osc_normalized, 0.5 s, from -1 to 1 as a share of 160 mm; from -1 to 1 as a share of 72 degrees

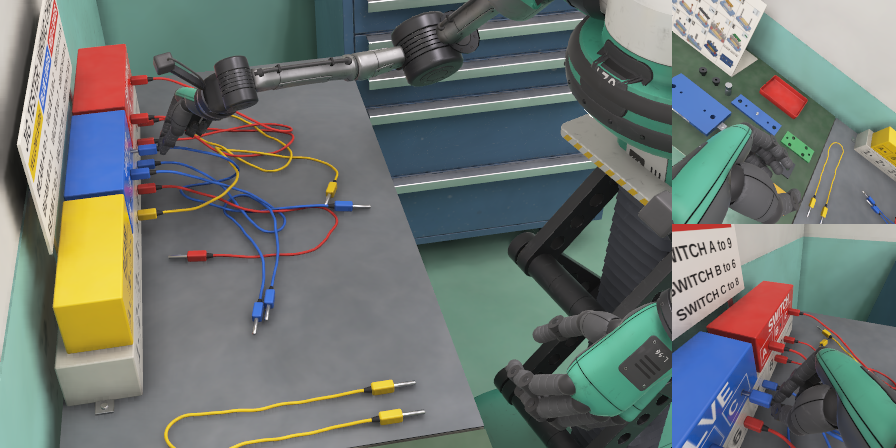R 564 -495 114, 54 -14 -83, -26 -97 0, 0, tips 15 39 125, 17 54 126, 6 44 71, -10 40 63, -21 39 57. L 421 304 318, 14 -81 -57, -81 -42 40, 25, tips 15 -26 124, 21 -67 126, 4 -67 125, -12 -68 122, -27 -69 109. Base. Camera 804 770 939, -30 -72 -62, -91 41 -3

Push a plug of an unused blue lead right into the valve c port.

[0.070, -0.018, 0.005, 0.000, 0.000, 0.000, 1.00, 0.000, 0.000, 0.000, 0.000, 0.000, 0.000, 0.000, 0.000, -0.008, 0.000, 0.004, -0.013, -0.002, 0.010, -0.005, 0.000, 0.000, 0.000, 0.000, 0.000, 0.000, 0.47, 0.000, 0.000, 0.000, 0.000, 0.000, 0.000, 0.000, 0.000, 0.000, 0.000, 0.000, 0.000, 0.000, 0.000, 0.000, -0.002, 0.000, -0.001]
